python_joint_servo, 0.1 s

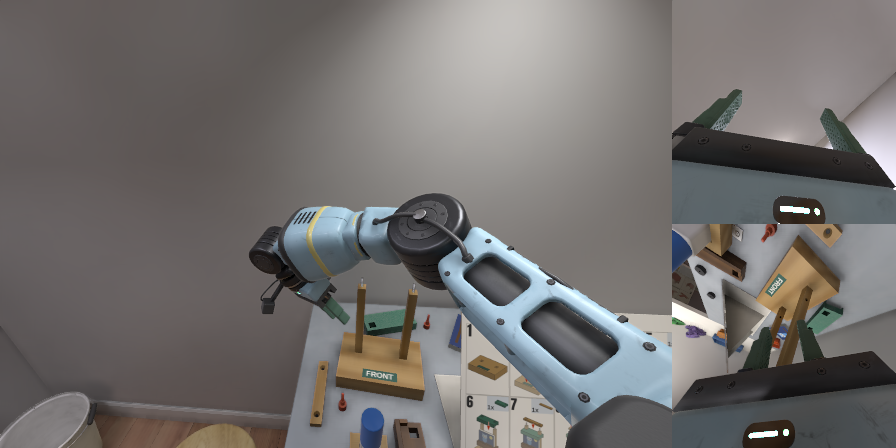R joints 109 9 -125 56 102 -101 114, 534 -228 193, -26 -54 -80, 89 18 -41, 36. L joints 113 25 -31 58 43 -59 26, 700 309 775, 99 -16 -2, 14 93 -33, 110. Torso joints 501. Base. Camera 118 -37 655, 81 -36 -46, -41 -91 0
right.servo_j([1.897, 0.155, -2.182, 0.985, 1.775, -1.760, 1.983])
right.gripper.move(0.036)
left.servo_j([1.972, 0.431, -0.543, 1.009, 0.743, -1.032, 0.447])
left.gripper.move(0.110)
torso.move(0.501)
base.move(0.000, 0.000, 0.000)

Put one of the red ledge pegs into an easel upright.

right.servo_j([1.876, 0.142, -2.182, 1.024, 1.751, -1.750, 1.758])
left.servo_j([1.973, 0.432, -0.542, 1.011, 0.743, -1.033, 0.447])
